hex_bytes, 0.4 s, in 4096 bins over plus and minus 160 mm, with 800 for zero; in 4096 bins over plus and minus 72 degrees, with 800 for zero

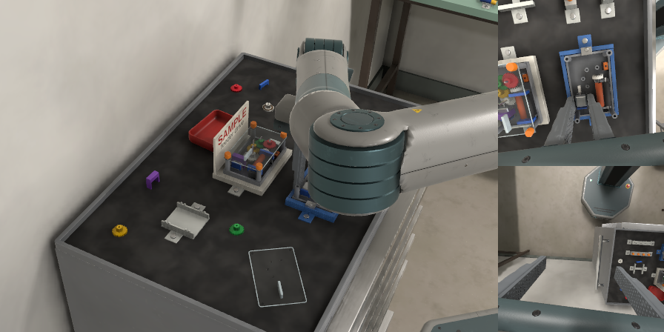R 431 442 1354, 0 100 0, -53 0 -85, 128. L 129 830 902, 0 100 0, 89 0 -45, 24. Base. Camera 858, 2 66 75, 100 -3 0

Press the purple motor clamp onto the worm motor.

8008008008008008000007DE7BF54D800800800CF6800800800
